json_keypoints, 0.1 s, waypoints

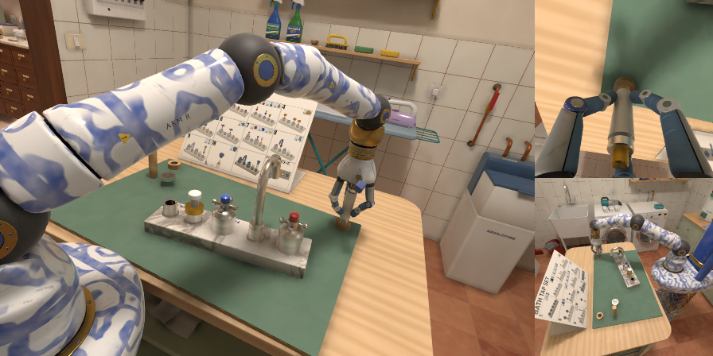R 636 -289 69, 7 -2 -100, 28 96 0, 21, tips 0 -19 146, 15 9 146, -16 9 147. Base. Camera -48 -334 440, 84 33 -44, 42 -90 13
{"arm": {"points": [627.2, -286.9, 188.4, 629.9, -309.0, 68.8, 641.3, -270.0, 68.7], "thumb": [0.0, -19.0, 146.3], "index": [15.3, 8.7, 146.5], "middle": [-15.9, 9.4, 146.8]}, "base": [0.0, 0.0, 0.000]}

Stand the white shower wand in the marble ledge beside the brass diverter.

{"arm": {"points": [627.4, -286.0, 192.4, 632.0, -301.8, 72.9, 639.2, -277.1, 72.6], "thumb": [0.0, -7.0, 140.3], "index": [0.3, -0.3, 137.5], "middle": [0.1, 0.4, 137.8]}}
